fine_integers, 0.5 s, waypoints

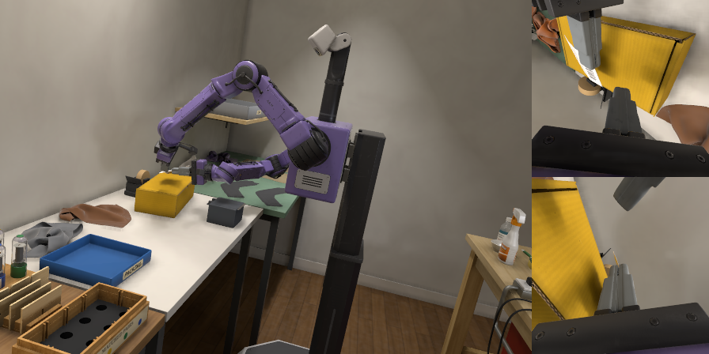R 600 -36 156, 99 6 -15, 15 1 99, 0. L 605 53 182, 29 -55 -78, -5 81 -59, 0. Base. Camera -62 1491 554, 19 -96 -22, -96 -22 17
59972,-3606,15575,12882,13691,11703,32,60502,5340,18199,-1982,27319,-8809,0,0,0,0

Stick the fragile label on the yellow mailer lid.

60322,-3892,13789,12816,13632,11742,402,60500,5353,18193,-1983,27319,-8809,290,0,-1,0
